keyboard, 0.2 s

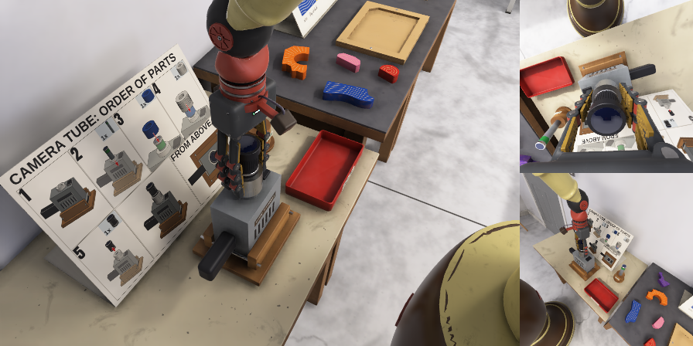R -22 561 490, 1 100 0, -69 0 -73, 54. Camera 756, 0 75 66, 100 0 0

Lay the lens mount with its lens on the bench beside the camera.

> d1 r1 s1 q23 x9
